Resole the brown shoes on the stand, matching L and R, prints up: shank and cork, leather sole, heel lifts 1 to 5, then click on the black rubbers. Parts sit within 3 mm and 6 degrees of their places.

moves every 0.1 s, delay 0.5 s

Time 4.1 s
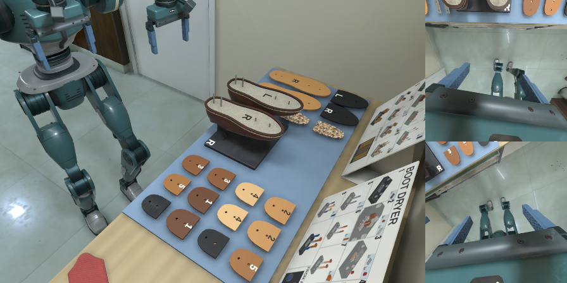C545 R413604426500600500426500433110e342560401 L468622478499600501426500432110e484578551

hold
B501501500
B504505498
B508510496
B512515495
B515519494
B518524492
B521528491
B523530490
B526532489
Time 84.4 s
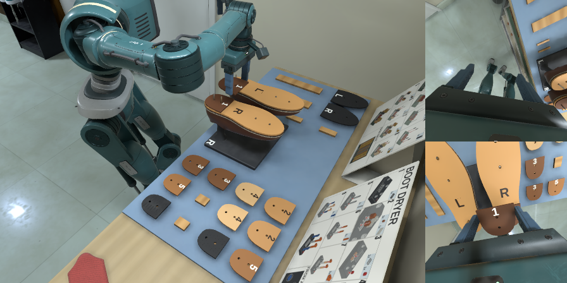C545 R520640456500600499442499419078e490582390 L512632548500600501528501404092e474583612

R502513505
R501509501
R500505500
hold
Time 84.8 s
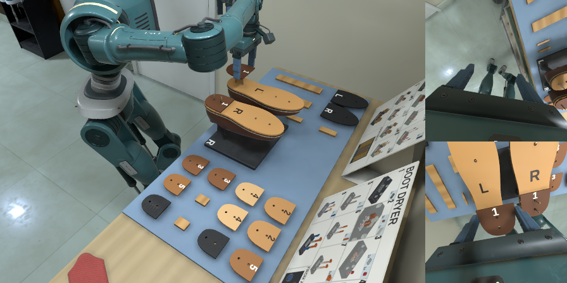C545 R526643473500600499442499419078e498583404 L512632548500600501528501404092e474583612

hold
hold
hold
hold
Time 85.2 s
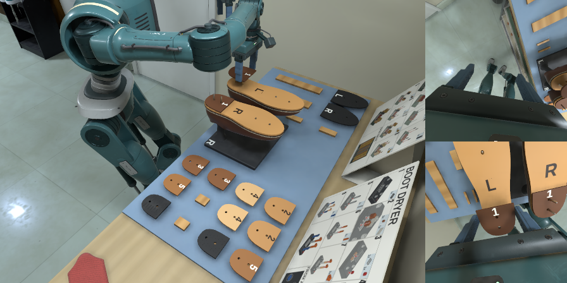C545 R527647475500600500442500419078e499585406 L512632548500600501528501404092e474583612

R499504500500500499500
R499508500499500499500
R499511500
R500511500
R500511500
R500511500e500500500
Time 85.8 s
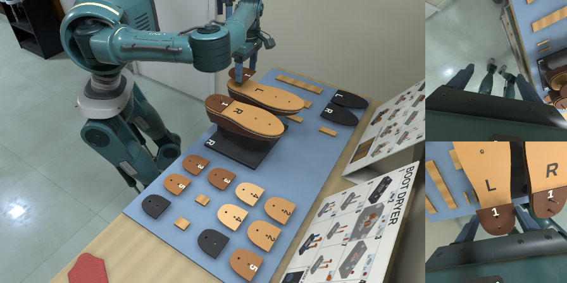C545 R527648475501600500442500419078e499586405 L512632548500600501528500404092e474583612

R500510500e500500500
R500507500e500503499
R500505500
R500503500
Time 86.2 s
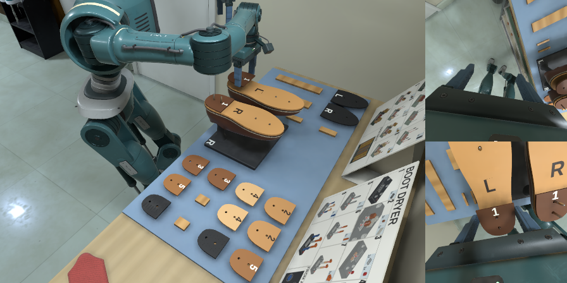C545 R527653475501600499442500419078e500588406 L512632548500600501528500404092e474583612

R500501500
hold
hold
hold
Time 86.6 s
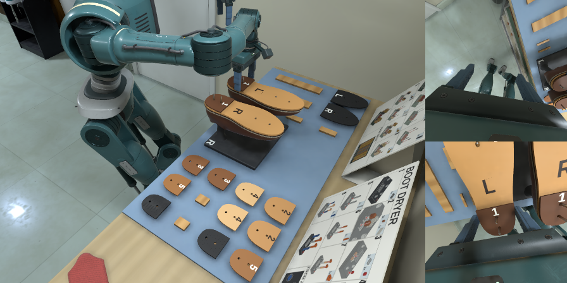C545 R527656475501600499442500419078e500589406 L512632548500600501528501404092e474583612

hold
R500500500500500499510
R500500500500500499507
R500500500500500500500
hold
R500495499
R500485498
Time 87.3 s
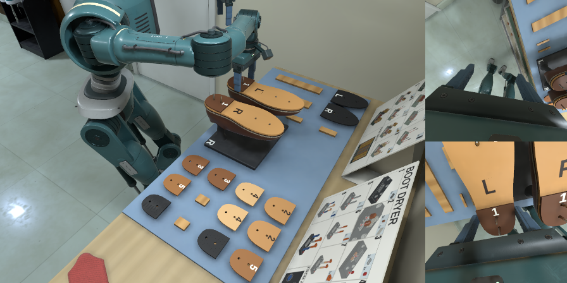C545 R527657475501600499442500419079e500589406 L512632548500600501528500404092e474583612

R501477491
R502476479
R503481465
R504488455
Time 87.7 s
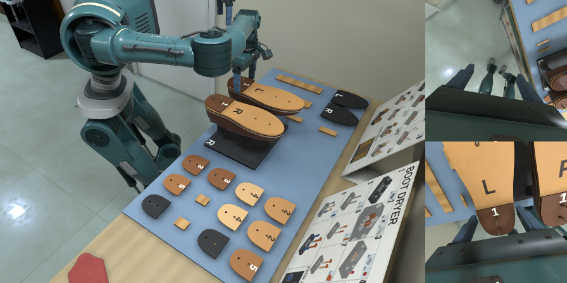C545 R527656475501600499442500419085e500588406 L512632548500600501528500404092e474583612

R505495449
R504500448
R504504447e475503468
R505506448e474504470
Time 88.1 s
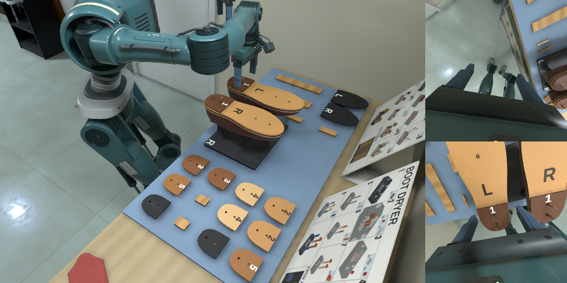C545 R527647469501600499442500419085e495584398 L512632548500600500528500404092e474583612

R505506448e474505473
R505507447e474505476
R505507447
R505507448
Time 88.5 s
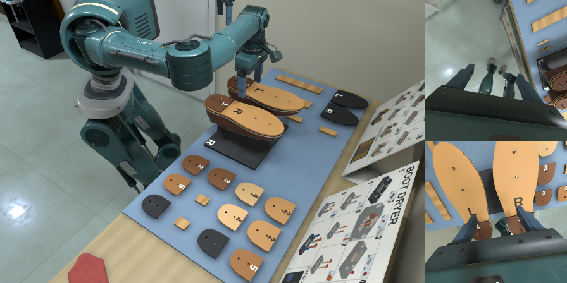C545 R529645447501600500442500419085e484586383 L512632548500600500528500404092e474583612

R505506448500500501500
R505507447
R504507449
R504506449
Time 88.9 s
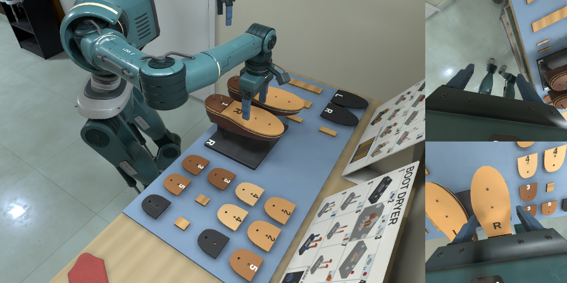C545 R531648424501600499442500419085e473588372 L512632548500600501528500404092e474583612

R505507448
R505510448500501500500e490503495
R505514450e494503497
R505518451e499504499
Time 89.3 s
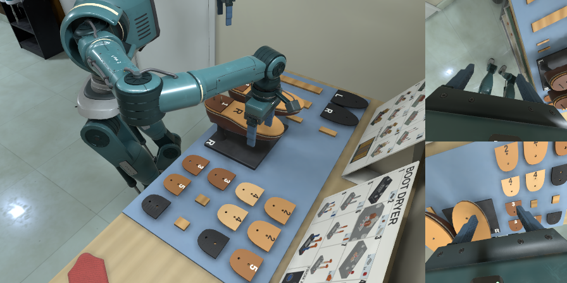C545 R532651401500600500442500418085e464591366 L512632548500600501528500404092e474583612

R504525455e503506501
R504532460
R504537468
R503539477500500500500
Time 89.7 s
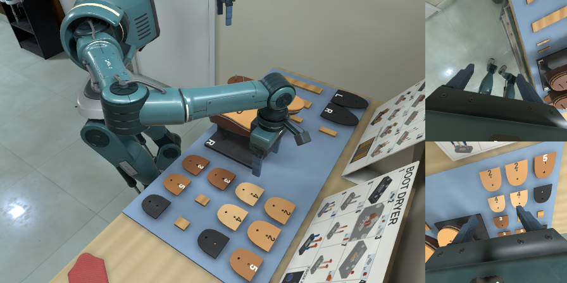C545 R534655378500600500441500419085e459593364 L512632548500600501528500404092e474583612

R502536486
R501532492
R501525496
R501517499
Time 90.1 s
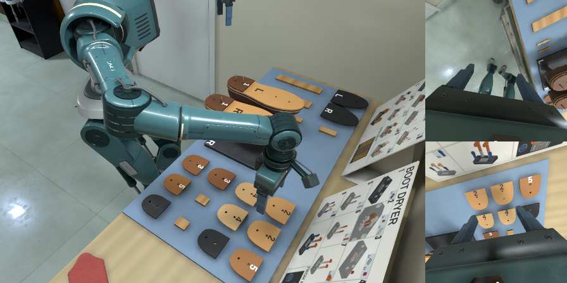C545 R535667359500600500441500419085e462597365 L512632548500600501528500404092e474583612

R501510500
R500505500
R500503500
hold
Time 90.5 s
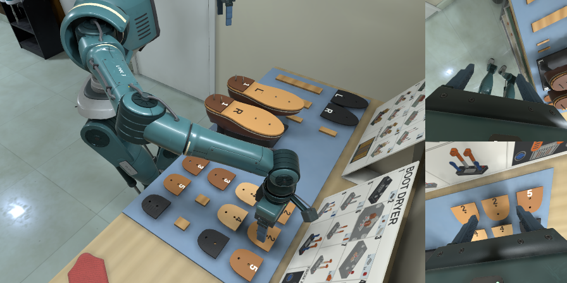C545 R535682353500600500442500419085e466602367 L512632548500600501528500404092e474583612

hold
hold
hold
hold
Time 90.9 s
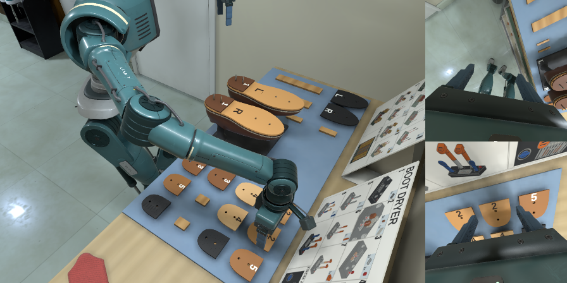C545 R536686353500600500442500419085e467604368 L512632548500600501528500404092e474583612

R500507501
R501513501
R501515501500499501500
R501513501
R500510500
R500507500
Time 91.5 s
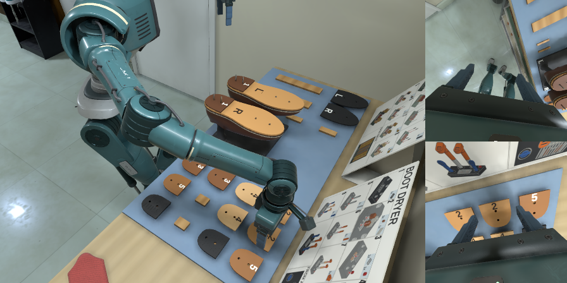C545 R536687353500600500442500419085e467604368 L512632548500600501528500404092e474583612

R500504500
hold
hold
R500500500500500500483
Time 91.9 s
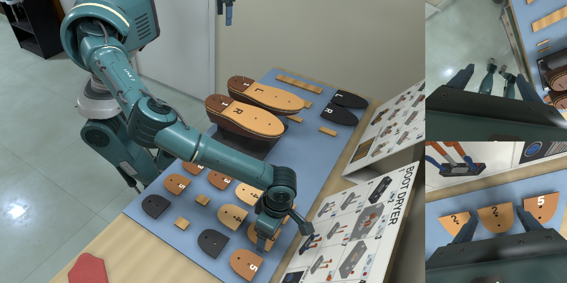C545 R536693354499600500442500418085e469607370 L512632548500600501528500404092e474583612

hold
hold
hold
R500498500
R500489500
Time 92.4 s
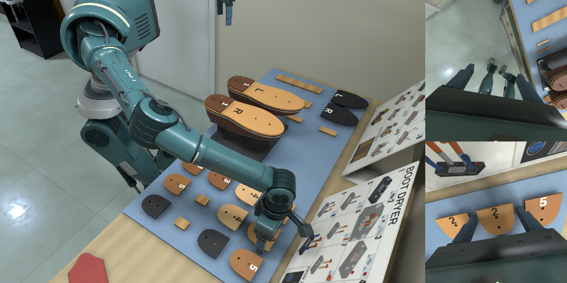C545 R536694354499600500442500418085e470608370 L512632548500600501528500404092e474583612

R499478502
R497466509
R494458517
R491458527
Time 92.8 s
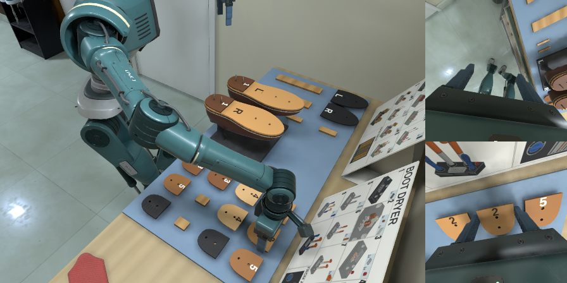C545 R536694354499600500442500418076e469608370 L512632548500600501528501404092e474583612

R488463535500500500500e482482490 Le500499500
R486467541
R485473544
R485477548
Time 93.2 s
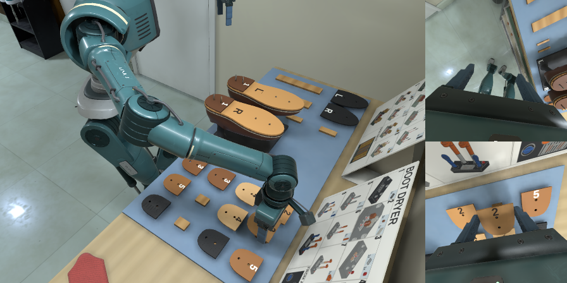C545 R535680358500600500442500418076e464601366 L512632548500600501528501404092e474583612

R485480549
R484482550
R484483550
R485483550500501500500
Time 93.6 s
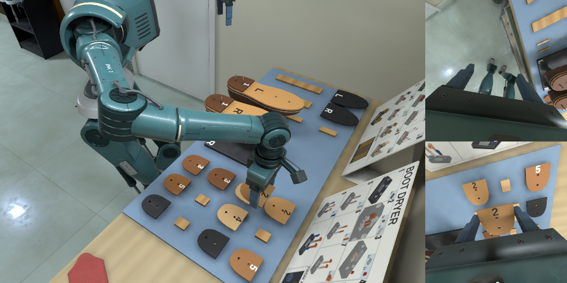C545 R530666375500600499442500418076e456595363 L512632548500600501528501404092e474583612

R485483551e511491505
R484483550
R484483549
R484485550
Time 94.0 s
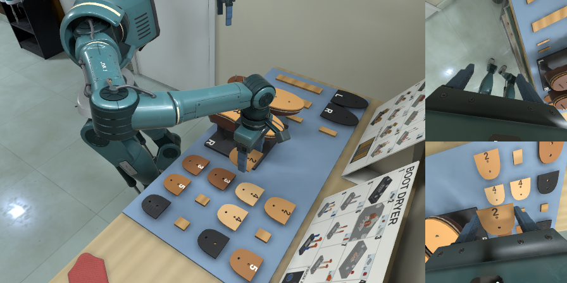C545 R523657396500600500442500418076e456593363 L512632548500600501528501404092e474583612

R484485550
R485488548e525488517
R486491544
R488496537
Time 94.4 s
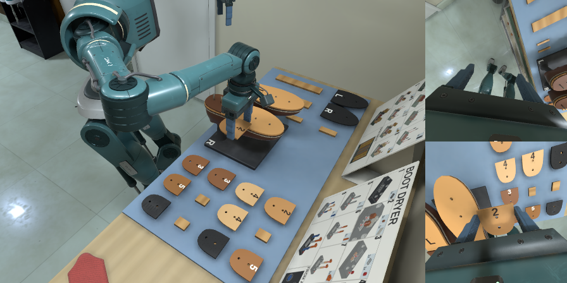C545 R517650418500600499441499419076e463590366 L512632548500600501528501404092e474583612

R491501530
R494507519
R497509510
R499508503
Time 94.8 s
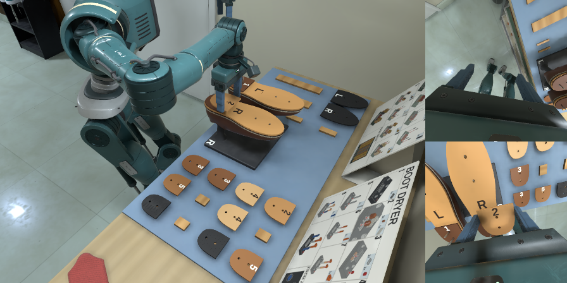C545 R510644439500600499441499419076e474585373 L512632548500600501528501404092e474583612

R500505500
hold
hold
hold
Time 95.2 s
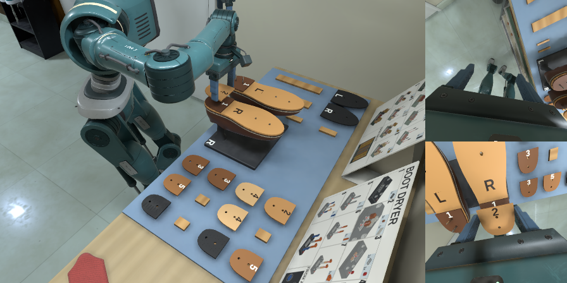C545 R508646449500600500441499419076e480585378 L512632548500600501528501404092e474583612

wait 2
R501505500500499499500
R501510500
R501512500500499500500
R500511500
R500511500
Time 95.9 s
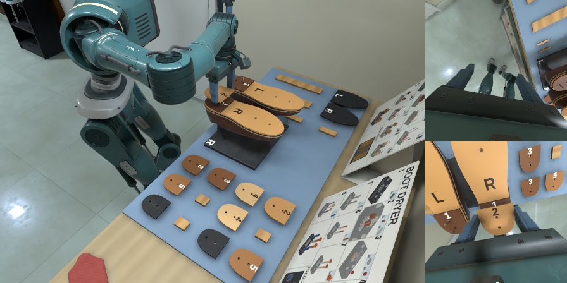C545 R508648449500600500441500419076e480586379 L512632548500600501528500404092e474583612

R500509500
R500506500
R500503500
R500501500
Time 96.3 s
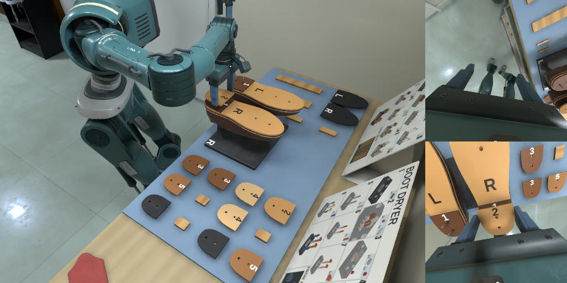C545 R508652449500600500443500418076e481588379 L512632548500600501528501404092e474583612

hold
hold
hold
hold
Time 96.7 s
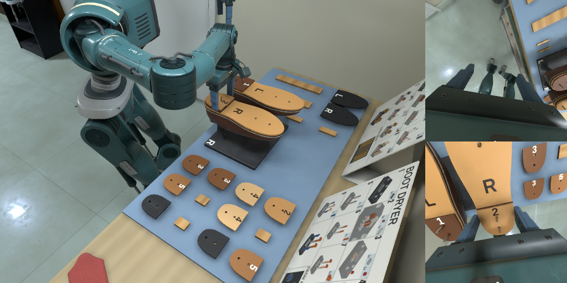C545 R508655449500600500443500418076e481590379 L512632548500600501528500404092e474583612

R500501500500500500510
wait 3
R501495499
R501486497
R505482491
R511484481e487491489
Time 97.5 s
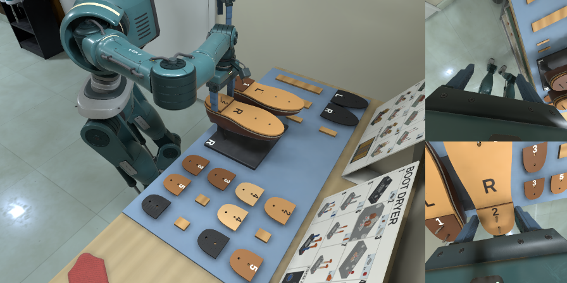C545 R508655449500600500443500418086e481590379 L512632548500600501528501404092e474583612

R518490469
R523496461
R525501457
R526504455
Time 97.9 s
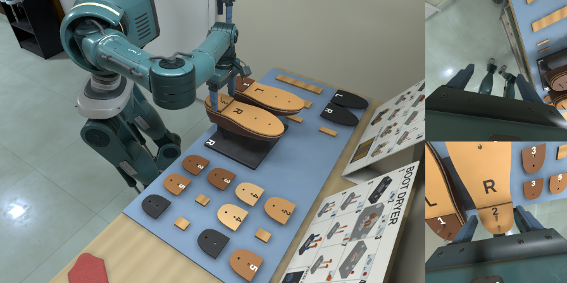C545 R508652448500600500443500418086e479588377 L512632548500600501528500404092e474583612

R526506456
R526508455
R526509456500501500500
R526509457e497501498
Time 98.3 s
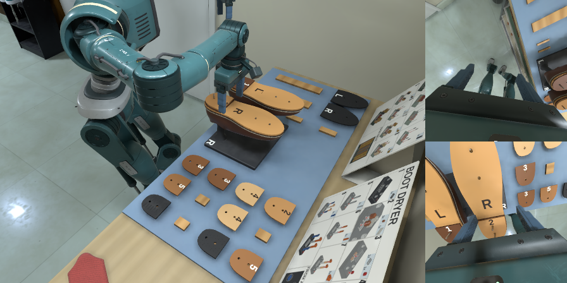C545 R516648433500600500443500418086e471588371 L512632548500600501528500404092e474583612

R526510456
R526511457
R525515458
R524519460
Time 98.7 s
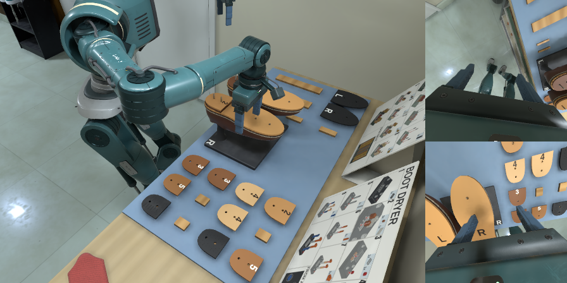C545 R527651413500600500442500418086e467591368 L512632548500600501528500404092e474583612

R523526463
R521532467
R517536473
R512538481
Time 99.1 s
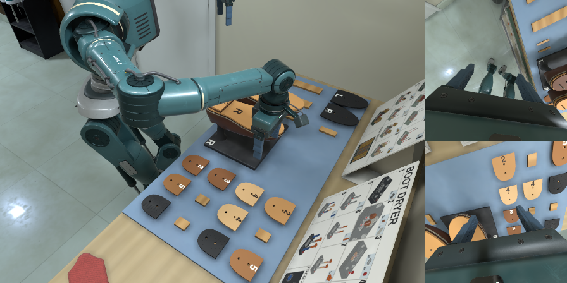C545 R538656394500600500442500419086e468592369 L512632548500600501528500404092e474583612

R508536489
R505531495
R503524498
R502517499
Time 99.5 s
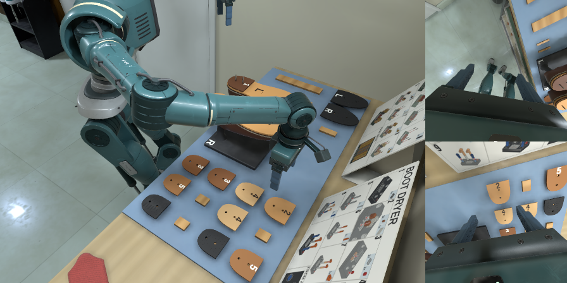C545 R547668378500600500442500419086e474598373 L512632548500600501528500404092e474583612

R501510500
R500505500
R500502501
R500501501
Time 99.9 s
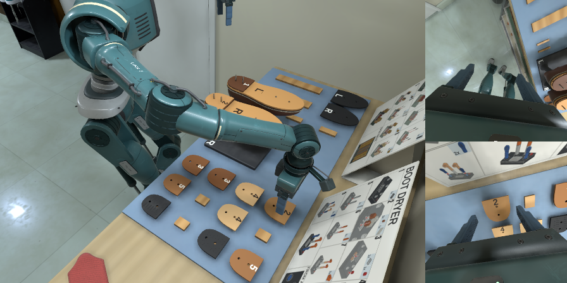C545 R550683373500600500442500419086e478605376 L512632548500600501528500404092e474583612

hold
hold
hold
hold
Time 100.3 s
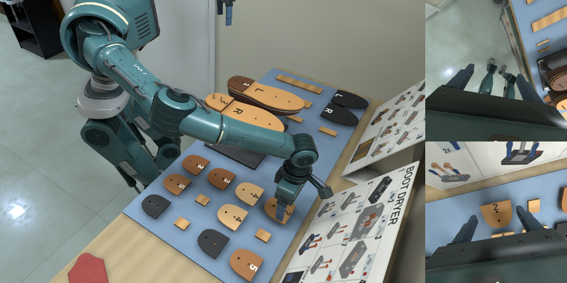C545 R550687373500600500442500419086e479606377 L512632548500600501528500404092e474583612

R499507500
R499513500501500501500
R499515501
R500513501
R499510500
R500507500
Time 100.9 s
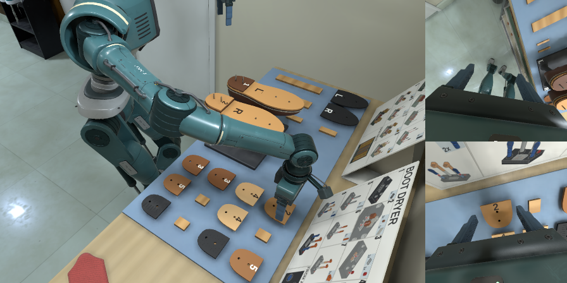C545 R550687373500600500442500419086e479607377 L512632548500600501528500404092e474583612

hold
hold
R500500499
hold
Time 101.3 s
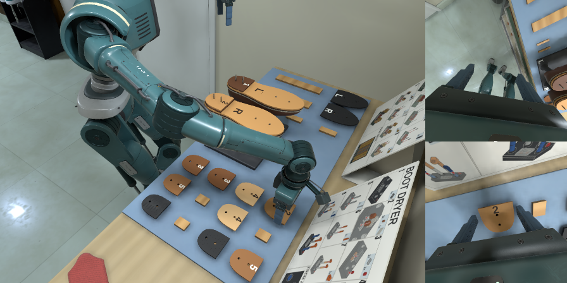C545 R550693373499600501442500419086e480610379 L512632548500600501528500404092e474583612

hold
hold
R500500500500500500483
hold
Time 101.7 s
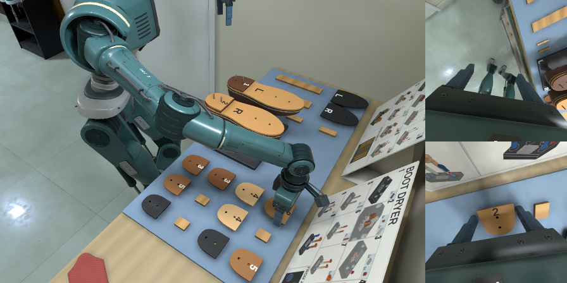C545 R550694374500600501442500419086e481610380 L512632548500600501528500404092e474583612

hold
hold
R500494500
R500484501500500500492
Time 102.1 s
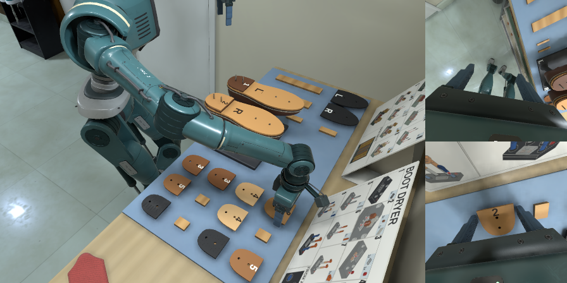C545 R550694373500600501442500419080e481610380 L512632548500600501528500404092e474583612

R499470502
R498458505e492475488
R497452511
R495450518
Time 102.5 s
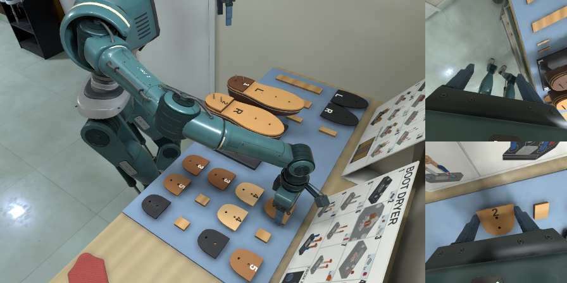C545 R550694373500600501442500419076e480610379 L512632548500600501528501404092e474583612

R493454526
R491458534500500500500
R490465540
R489472545
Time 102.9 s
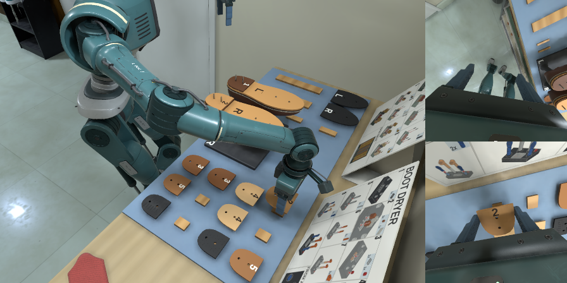C545 R549677376500600500442500419076e477601375 L512632548500600501528501404092e474583612

R488479549
R488485551
R488488552e510491509
R488490553e513490512
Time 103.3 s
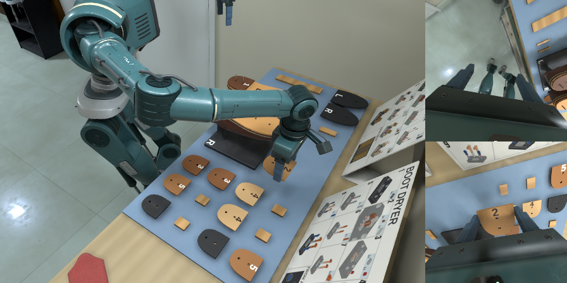C545 R546659390500600500442500419076e473593372 L512632548500600501528501404092e474583612

R487490553500500500500
R487490553
R487489552
R487490552
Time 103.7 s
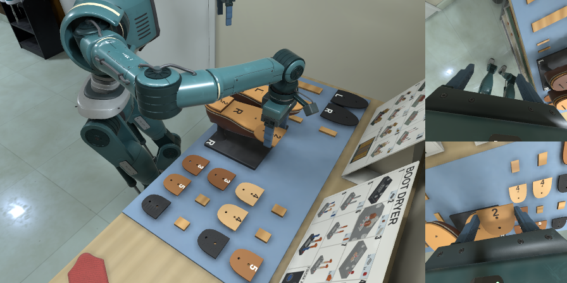C545 R541651412500600500442500419076e476590374 L512632548500600501528501404092e474583612

R487491553
R488491553e520490529
R488493551
R488496547
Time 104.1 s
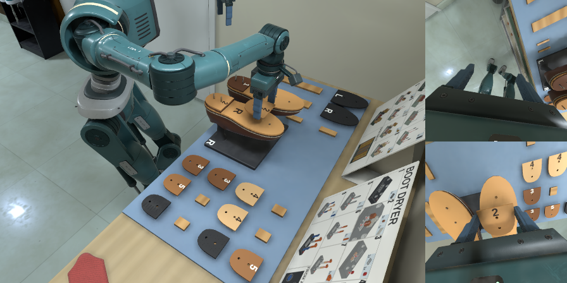C545 R536647435500600500442500419076e483586381 L512632548500600501528501404092e474583612

R489500542
R492504535
R495507525
R497510514
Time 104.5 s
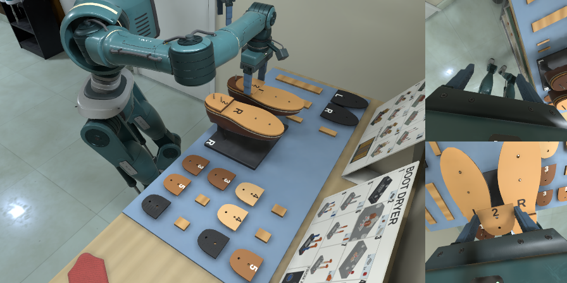C545 R531643458500600500442500419076e492583393 L512632548500600501528501404092e474583612

R499510505
R500507501
hold
hold
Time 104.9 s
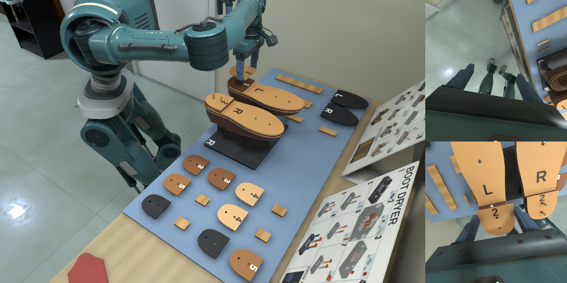C545 R527644474500600500442500419076e498583404 L512632548500600501528501404092e474583612

R500500500
hold
hold
hold
